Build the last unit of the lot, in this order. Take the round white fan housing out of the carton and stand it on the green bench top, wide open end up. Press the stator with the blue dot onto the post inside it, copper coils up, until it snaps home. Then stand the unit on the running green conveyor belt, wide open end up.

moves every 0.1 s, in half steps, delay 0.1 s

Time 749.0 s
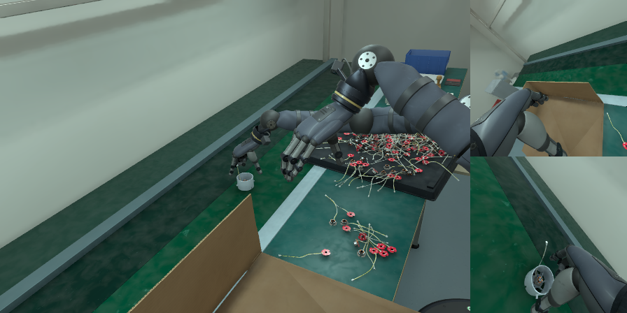C530 R495672533500600500400500507065t515492624i515600626m506544573r490541563l478540556e599632532 L531599407500600500598500520096t515512623i521394624m504394625r487393622l472396602e602584355

R548418481l501499503
R554432474r500499501
R538462481r500499501
Rr500499501
R499500498
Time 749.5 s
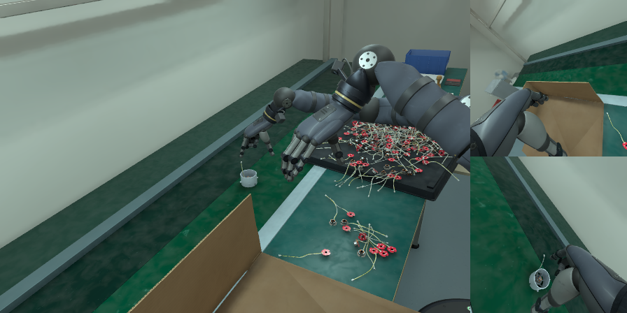C530 R506655529500600500400500507066t515492624i515602625m506543574r490540565l479539560e606628539 L532599407500600500598500520096t515512623i521394624m504394625r487393622l472396602e602584355

hold
hold
hold
hold
R500498500
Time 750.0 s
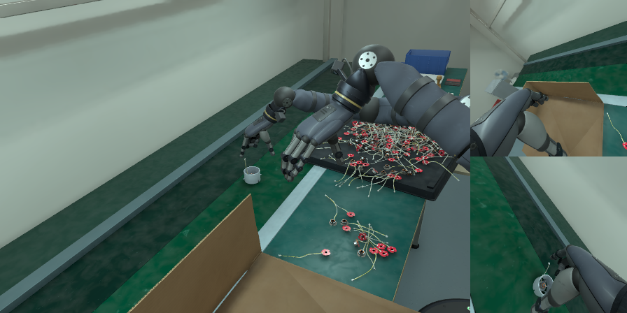C530 R506655529500600500400500507066t515492624i515602625m506543574r490540566l479539560e606628539 L531599407500600500598500520096t515512623i521394624m504394625r487393622l472396602e602584355

hold
hold
hold
hold
hold
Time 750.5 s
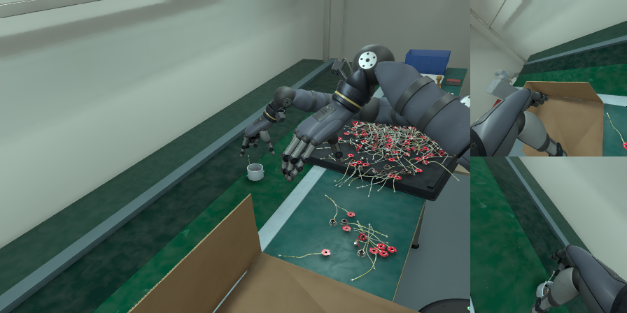C530 R506655529500600500400500507066t515492624i515602625m506543574r490540566l479539560e606628539 L531599407500600500598500520096t515512623i521394624m504394625r487393622l472396602e602584355

hold
hold
hold
hold
hold
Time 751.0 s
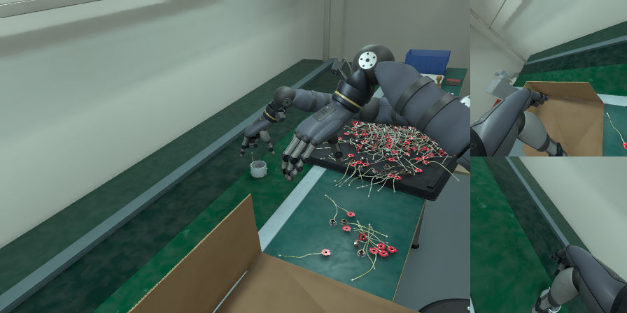C530 R506655529500600500400500507066t515492624i515602625m506543574r490540566l479539560e606628539 L531599407500600500598500520096t515512623i521394624m504394625r487393622l472396602e602584355

hold
hold
hold
hold
hold
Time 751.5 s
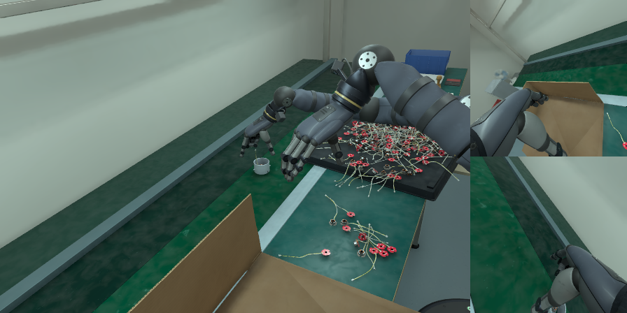C530 R506655529500600500400500507066t515492624i515602625m506543574r490540566l479539560e606628539 L531599407500600500598500520096t515512623i521394624m504394625r487393622l472396602e602584355

hold
hold
hold
hold
hold
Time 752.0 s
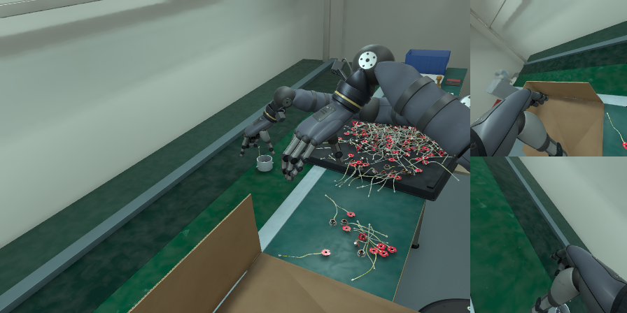C530 R506655529500600500400500507066t515492624i515602625m506543574r490540566l479539560e606628539 L531599407500600500598500520096t515512623i521394624m504394625r487393622l472396602e602584355

hold
hold
hold
hold
hold
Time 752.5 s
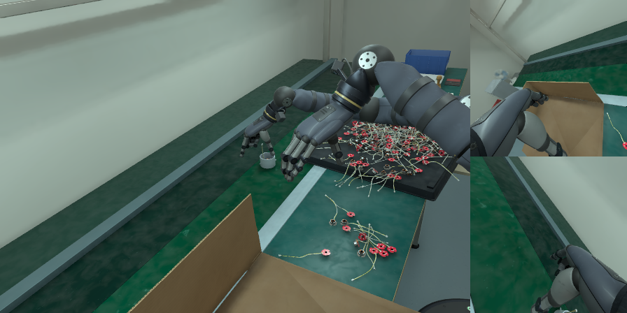C530 R506655529500600500400500507066t515492624i515602625m506543574r490540566l479539560e606628539 L531599407500600500598500520096t515512623i521394624m504394625r487393622l472396602e602584355

hold
hold
hold
hold
hold
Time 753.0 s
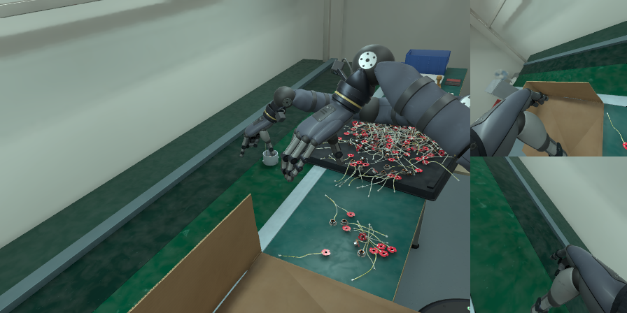C530 R506655529500600500400500507066t515492624i515602625m506543574r490540566l479539560e606628539 L531599407500600500598500520096t515512623i521394624m504394625r487393622l472396602e602584355

hold
hold
hold
hold
hold
